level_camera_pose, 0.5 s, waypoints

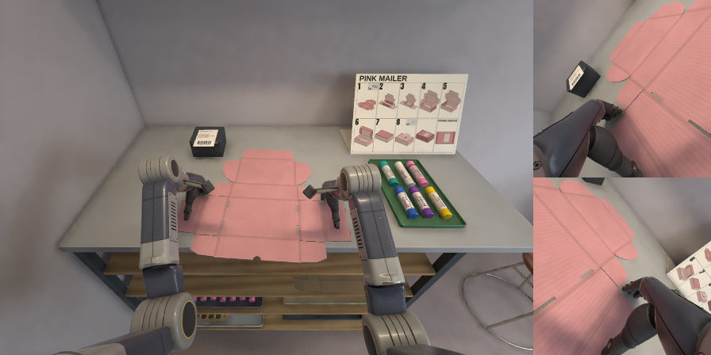R 194 560 471, 11 99 -6, -11 7 99, 96, tips 15 -12 123, 21 106 124, 3 108 125, -13 107 122, -28 104 102. L -221 560 499, -12 99 -4, -24 -7 -97, 96, tips 15 12 123, 21 -106 124, 2 -108 125, -13 -107 122, -28 -104 102. Base. Head 0 42. Camera 1428, 0 67 74, 100 0 0
R548640368511599494489507599096t500500500i500500500m500500500r500500500l500500500 L445640375488599496476493403096t500500500i500500500m500500500r500500500l500500500 B500500500 E500500

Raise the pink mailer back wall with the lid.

R554640362511599493489509599096m502497501 L452641369488599494476491403096m503503501 E500501
